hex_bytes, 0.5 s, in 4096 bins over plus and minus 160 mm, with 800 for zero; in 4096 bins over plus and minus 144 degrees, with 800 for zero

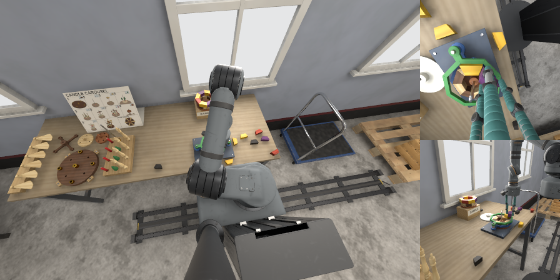R 56 813 364, 0 100 -1, 53 -1 -85, 40. Base. Camera 940, 0 89 46, 100 0 0

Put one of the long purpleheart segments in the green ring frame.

7DB7CC810800800800C21800800800
